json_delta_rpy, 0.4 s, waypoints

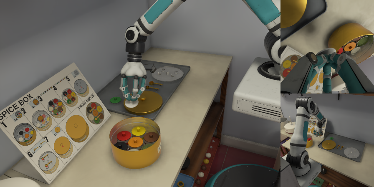R 549 287 149, -8 38 -92, -19 90 39, 5, tips 0 -8 146, 9 0 146, 6 9 146, -8 11 145, -11 -3 148. Base. Camera 1 960 708, 51 -68 -53, -83 -55 -9

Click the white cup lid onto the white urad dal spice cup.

{"arm": {"position": {"x": -83.3, "y": 122.6, "z": -7.7}, "rotation": {"roll": -0.3, "pitch": 0.3, "yaw": 9.2}, "grip": 0.00, "thumb": {"thumb_x": 0.0, "thumb_y": 5.9, "thumb_z": -3.3}, "index": {"index_x": -12.0, "index_y": 0.1, "index_z": -7.1}, "middle": {"middle_x": -4.7, "middle_y": -6.7, "middle_z": -4.3}, "ring": {"ring_x": 0.9, "ring_y": -4.2, "ring_z": -1.8}, "little": {"little_x": 15.0, "little_y": 2.3, "little_z": -8.3}}, "base": {"forward": 0.0, "left": 0.1, "turn_left": 0.0}}
